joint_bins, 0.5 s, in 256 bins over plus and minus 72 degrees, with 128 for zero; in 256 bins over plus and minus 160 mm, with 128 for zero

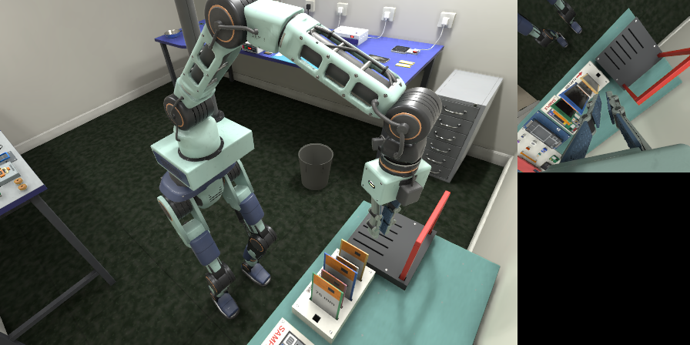R joints -4 38 3 76 -2 66 32, 608 59 206, 0 0 -100, 43 90 0, 14. Torso joints 407. Base. Camera 733 -361 746, -57 47 -67, 71 70 -10

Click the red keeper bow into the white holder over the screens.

105 150 110 85 141 149 227 26 128 128 128 128
